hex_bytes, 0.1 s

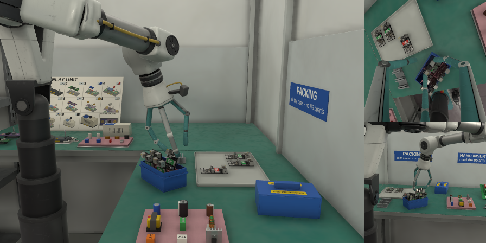R -18 253 859, 29 93 21, -76 36 -54, 54, tips 0 -33 199, 29 16 200, -29 17 199. Camera 1162, 0 20 98, 100 0 0

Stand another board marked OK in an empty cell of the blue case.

80083680B7747F8805B4A800800800800800800800800800
